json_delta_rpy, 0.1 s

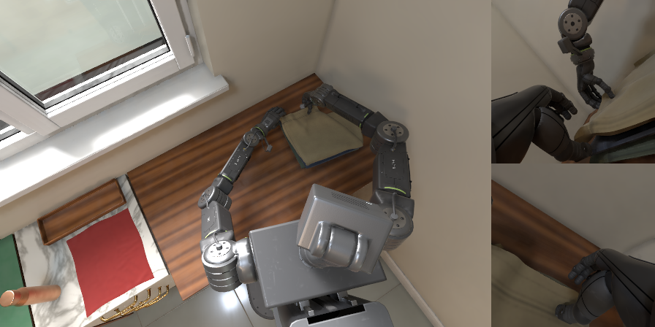R 666 -245 45, -12 0 -99, 99 0 -12, 40, tips 12 13 104, 18 65 105, 3 65 105, -11 66 102, -23 68 92. L 626 -107 67, 42 -57 -71, -42 57 -71, 45, tips 12 -11 105, 18 -68 105, 3 -68 105, -11 -69 102, -24 -71 92. Base. Camera 50 124 1068, 37 -3 -93, -21 -98 -5

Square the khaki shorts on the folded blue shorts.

{"right": {"grip": 0.31}, "left": {"position": {"x": -0.5, "y": 5.2, "z": 3.8}, "grip": 0.65, "little": {"little_x": 0.0, "little_y": -1.5, "little_z": 0.0}}}
